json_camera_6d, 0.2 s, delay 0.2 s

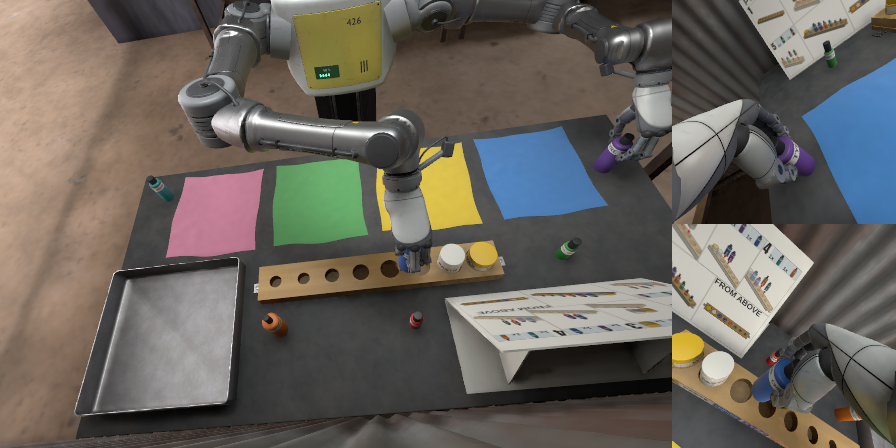R 151 48 652, 11 48 87, 10 86 -50, 39, tips 14 22 134, 26 77 135, 6 77 135, -12 46 60. L 689 -183 796, 12 48 87, -16 -85 50, 33, tips 14 -24 134, 26 -74 135, 7 -73 135, -11 -46 60. Base. Camera 759, -12 -49 -86
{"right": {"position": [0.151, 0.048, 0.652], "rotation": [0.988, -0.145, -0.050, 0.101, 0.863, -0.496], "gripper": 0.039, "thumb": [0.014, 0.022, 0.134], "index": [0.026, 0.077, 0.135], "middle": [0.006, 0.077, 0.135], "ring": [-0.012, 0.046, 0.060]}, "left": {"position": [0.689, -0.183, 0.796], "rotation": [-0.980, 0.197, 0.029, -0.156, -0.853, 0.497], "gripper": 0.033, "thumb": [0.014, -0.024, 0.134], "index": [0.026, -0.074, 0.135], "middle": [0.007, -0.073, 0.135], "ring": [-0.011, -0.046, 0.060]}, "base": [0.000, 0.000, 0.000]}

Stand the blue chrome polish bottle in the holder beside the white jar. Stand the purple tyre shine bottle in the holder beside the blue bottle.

{"right": {"position": [0.182, 0.049, 0.671], "rotation": [0.985, -0.165, -0.050, 0.118, 0.859, -0.499], "gripper": 0.024, "thumb": [0.015, 0.040, 0.130], "index": [0.025, 0.067, 0.133], "middle": [0.007, 0.069, 0.132], "ring": [-0.012, 0.046, 0.060]}, "left": {"position": [0.688, -0.184, 0.796], "rotation": [-0.980, 0.197, 0.029, -0.156, -0.853, 0.497], "gripper": 0.018, "thumb": [0.015, -0.042, 0.130], "index": [0.024, -0.064, 0.133], "middle": [0.007, -0.065, 0.133], "ring": [-0.011, -0.045, 0.061]}, "base": [0.000, 0.000, 0.000]}
